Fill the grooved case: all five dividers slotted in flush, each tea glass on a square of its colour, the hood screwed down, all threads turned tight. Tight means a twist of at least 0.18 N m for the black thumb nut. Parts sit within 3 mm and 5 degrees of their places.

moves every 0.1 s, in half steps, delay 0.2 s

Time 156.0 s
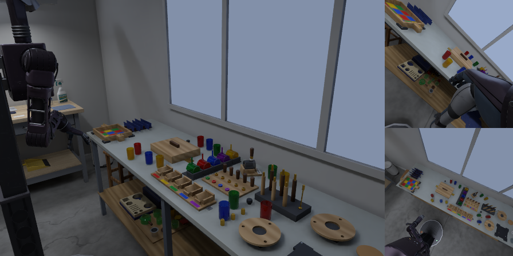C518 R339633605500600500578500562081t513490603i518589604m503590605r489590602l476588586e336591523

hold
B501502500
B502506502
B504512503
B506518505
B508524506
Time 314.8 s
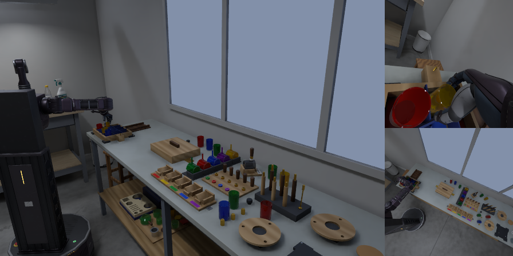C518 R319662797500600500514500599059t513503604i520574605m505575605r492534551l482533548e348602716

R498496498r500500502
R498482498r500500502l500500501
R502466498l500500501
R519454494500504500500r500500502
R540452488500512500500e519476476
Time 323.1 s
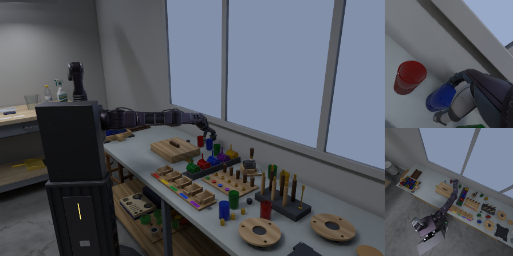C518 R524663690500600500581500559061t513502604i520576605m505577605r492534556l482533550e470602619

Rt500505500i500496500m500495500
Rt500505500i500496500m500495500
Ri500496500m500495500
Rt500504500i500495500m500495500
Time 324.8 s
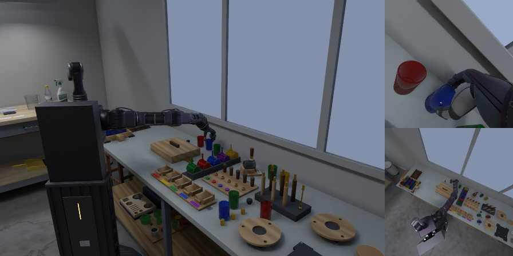C518 R524662690500600500581500559041t513512604i520566605m505565605r492533550l483533545e470602619

R494426499
R488410503500498500500t501516497r499501499l500501499
R479406506500494500500
R462414516500490500500
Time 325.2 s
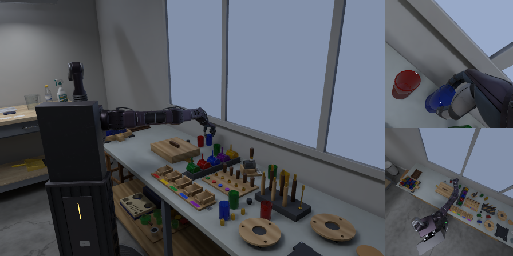C518 R523649690500600500580500559041t513512604i520566605m505565605r492534549l482533544e473597616

R443428528500486500500
R421448539500480500500r500501499l500501499
R406474546500476500500
R402492549500474500500
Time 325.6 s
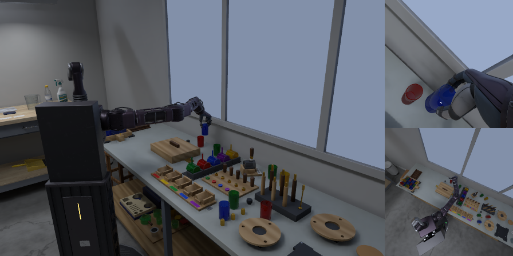C518 R515635694500600500576500566041t513512604i520566605m505565605r491534548l482534543e473593615

R398504549500474502500
R400508549500474502500
R398508549500472500500
R400506551500472500500e480492536
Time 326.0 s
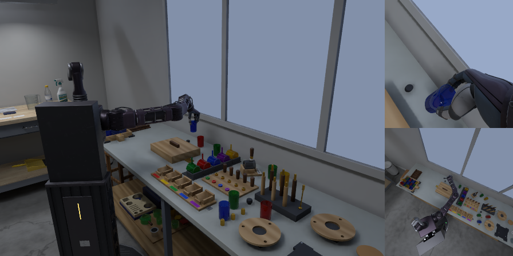C518 R495634704500600500562500578041t513512604i520566605m505565605r492535547l482535543e472593618

R400506549500474500500e477490542
R398506549500474500500e471498543
R398508549500474500500e469504545
R400506549502472502500
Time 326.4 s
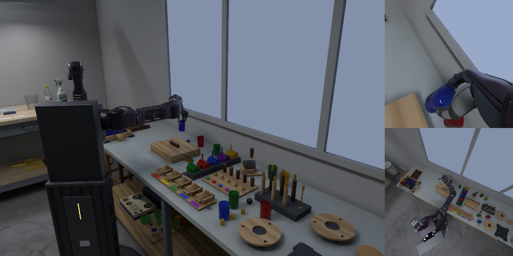C518 R472636716501600500544500590041t513512604i520566605m505565605r492535547l482535543e466592628

R400506549502474502500
R402508547500474500500
R402506547500474500500
R419504539500480500500
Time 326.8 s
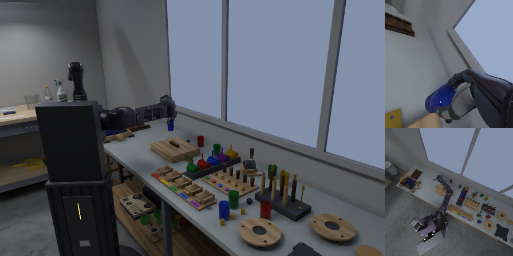C518 R454638726500600500529500596041t513512604i520566605m505565605r492535547l482535543e460593635

R441502527500486500500
R466500514502492500500
R485498504502496500500
hold
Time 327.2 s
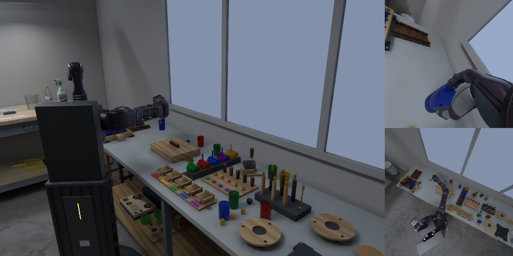C518 R439639734500600500515500599041t513512604i520566605m505565605r492535547l482535543e450594644

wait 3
R498498496
R500498496
hold
hold
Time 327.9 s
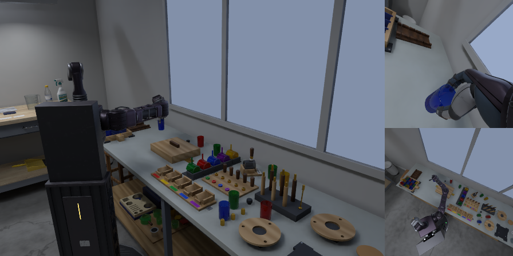C518 R439639734500600500515500599041t513512604i520566605m505565605r492535547l482535543e450594644

hold
B501502500
B505508500
B510517500
B515525500
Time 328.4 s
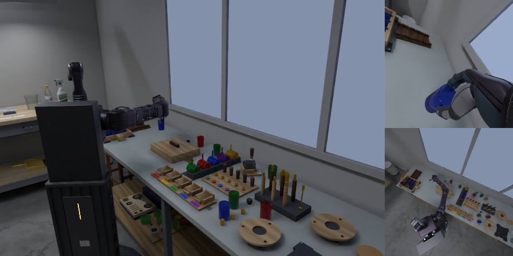C518 R439639734500600500515500599041t513512604i520566605m505565605r492535547l482535543e449594645

B520533501
B524540501
Rt500516497r500501499 B528546501
B531551501
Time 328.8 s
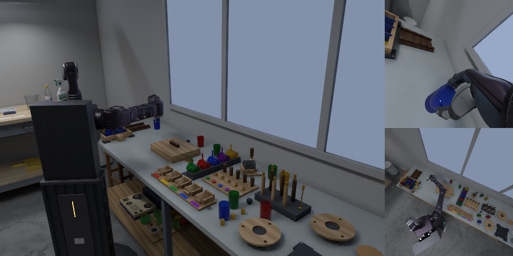C518 R426639741500600500515500599041t513512604i520566605m505565605r492535547l482535543e435594653

B533555501
B534558501
B534558501
B534558501
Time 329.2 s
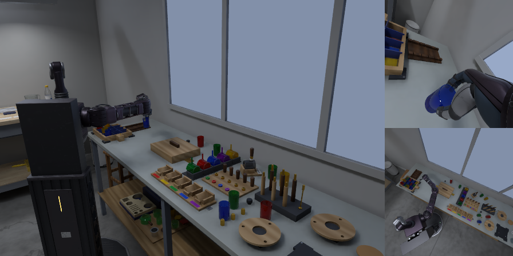C518 R402639754500600500514500599041t513512604i520566605m505566605r492536547l482535542e410594666

B533556501
B531552501
B529548501
B526542500
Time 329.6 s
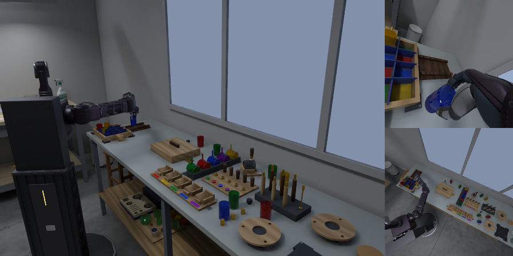C518 R375639768500600500514500599041t513512604i520566605m505566605r492536547l482535542e385594680

B522536500
B517529500
B513521501
B507512501
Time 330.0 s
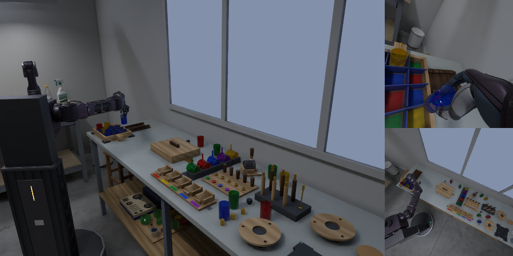C518 R357640778500600500514500599041t513512604i520566605m505566605r492536547l482535542e368594689

hold
hold
hold
hold
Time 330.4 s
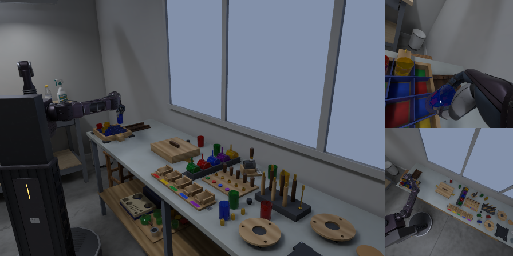C518 R352639780500600500514500599041t513512604i520566605m505566605r492536547l482535542e365594691

hold
hold
hold
hold
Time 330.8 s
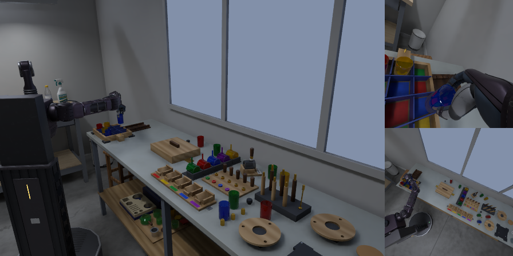C518 R352639780500600500514500599041t513512604i520566605m505566605r492536547l482535542e365594691

hold
hold
R492508501
R488520503
R490540503
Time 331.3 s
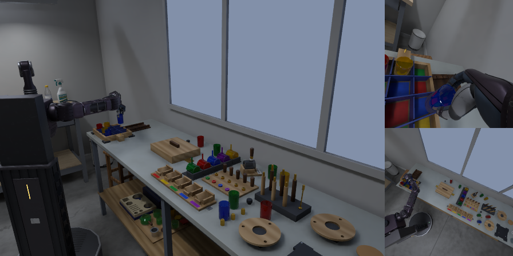C518 R352640780500600500514500599041t513512604i520566605m505566605r492536547l482535542e364595691

R494554501
R498562500
R500562498
R498552496
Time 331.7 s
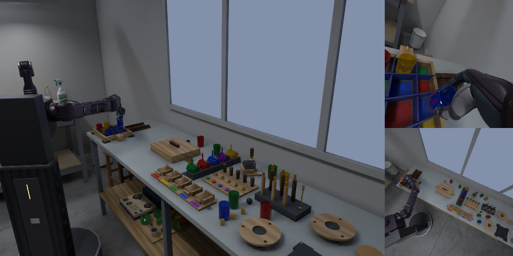C518 R351649781500600500514500599041t513512604i520566605m505566605r492536547l482535542e363600692

R498540498
R496528498
R496518498
R498508498
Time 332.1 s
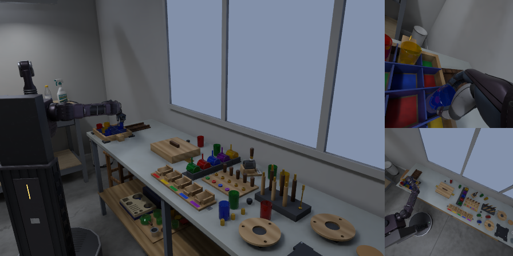C518 R351659781500600500514500599041t513512604i520566605m505566605r492536547l482535542e361604692

hold
hold
R500500498t500508499i500496499m500496499
Rt500499500i500499500m500499500
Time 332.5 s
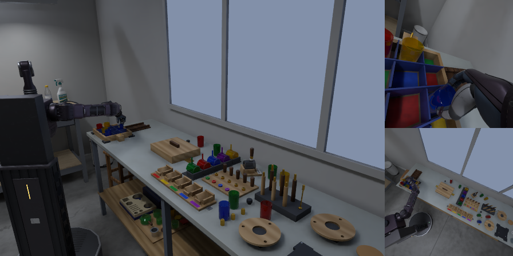C518 R351661781500600500514500599041t513512604i520566605m505566605r492536547l482535542e361605692

R498502498t500498500i500502500m500502500
Rt500496500i500504500m500504500
Rt500493500i500509500m500509500r500500501l500500501
Rr500498505l500499502
R498496498t500496500i500505500m500505500r500499504l500498505
Ri500501500r500498504l500499503
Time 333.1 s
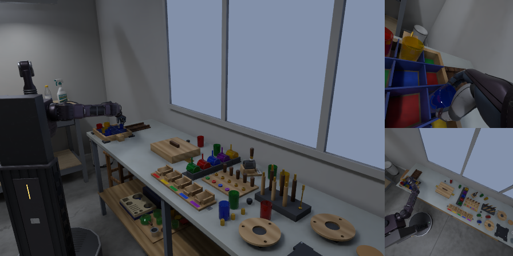C518 R351662781500600500514500599053t513506604i520572605m505572605r492536547l482535543e361605692

Rr500499504l500500502
Rr500499504l501500501
Rr500501503
R498490498r500500501l500500501
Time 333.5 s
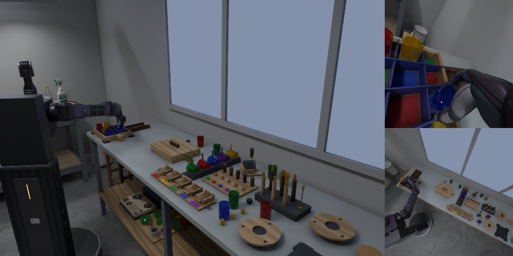C518 R351661781500600500514500599059t513504604i520575605m505575605r492533553l482533547e361605692

R498474498r500500501l500500501
R509456493500502500500l500500501
R526442483500508500500l500500501
R552442472500514500500l500500501e541468474
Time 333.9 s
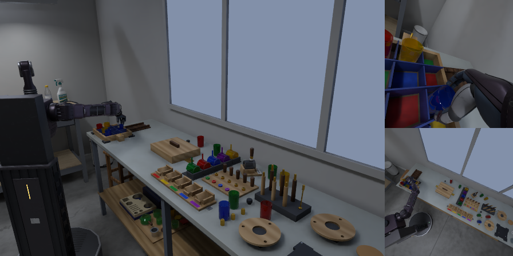C518 R351658781500600500514500599059t513504604i520575605m505575605r492534555l482533548e362603692

R577456460500522500500l500500501e551472459
R594468452500528500500l500500501e554478452
R600472449500530500500
R598472449500528500500
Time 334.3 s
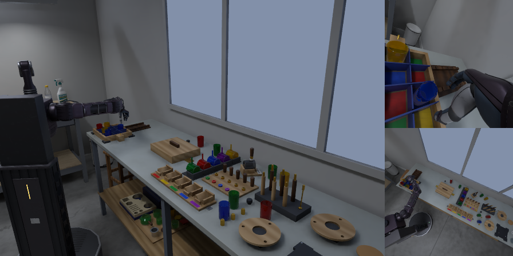C518 R364648775500600500526500597059t513504604i520575605m505575605r492534556l482533549e372598684

R598470449500528500500l501500501
R598470449500528500500
R598472451498528498500
R600472451498530498500
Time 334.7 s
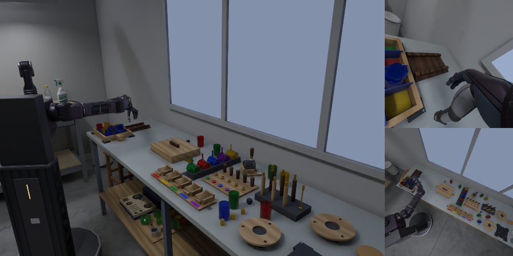C518 R384643765500600501545500589059t513504604i520575605m505575605r492534556l482533550e381595674

R598472451500530500500
R596472451500528500500
R598472449500528500500
R596472451500528498500e512486481
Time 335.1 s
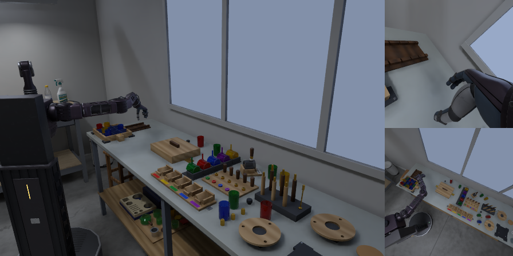C518 R403638756500600500560500580059t513504604i520575605m505575605r492534556l482533550e384594669

R594472452500528498500e507486489
R579476461500522498500e500490496
R556484470500516500500e498496502
R530490483500510500500e498496504
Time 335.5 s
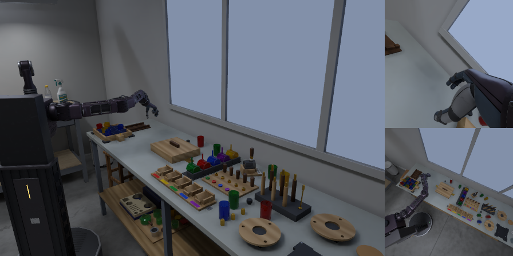C518 R425632745500600500576500565059t513504604i520575605m505575605r492534556l482533550e387591664

R511494493
hold
hold
hold
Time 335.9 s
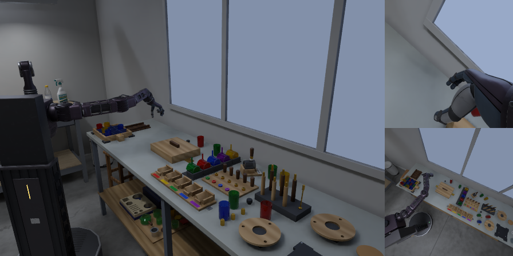C518 R431630742500600500580500560059t513504604i520575605m505575605r492534556l482533550e386591665

hold
hold
R496500500
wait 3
B499499500
B497497500
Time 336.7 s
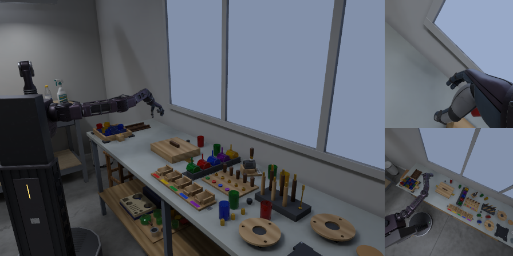C518 R431631742500600500580500560059t513504604i520575605m505575605r492534556l482533550e386591665

B493493500
B489489500
B485485500
B481483500
